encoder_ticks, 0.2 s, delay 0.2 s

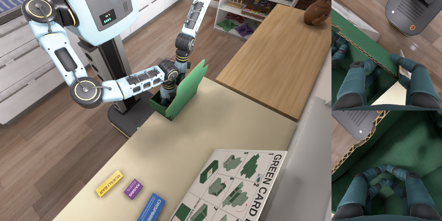R joints 57 22 -85 92 59 -84 22, 414 -35 757, 1 0 -100, 65 76 0, 0, tips 19 -6 130, 19 6 130, -19 5 131, -19 -7 131. L joints 88 39 -124 114 76 -46 24, 367 93 768, 0 -22 -97, -58 79 -18, 6, tips 20 15 128, 19 -7 126, -19 -20 130, -19 15 129. Torso joints 680. Base. Camera 718 -396 1443, -36 39 -85, 78 62 -5
2696,2294,1077,3099,2716,1097,2293,0,19,-6,130,19,6,130,-19,5,131,-19,-7,131,3052,2493,638,3347,2909,1521,2319,6,20,15,128,19,-7,126,-19,-20,130,-19,15,129,680,0,0,2048

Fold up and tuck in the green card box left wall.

2688,2292,1071,3081,2713,1111,2283,0,19,-3,129,19,0,128,-19,-1,128,-19,1,128,3053,2499,638,3348,2915,1518,2321,0,19,-1,120,19,16,111,-19,17,109,-19,-13,113,679,0,0,2048
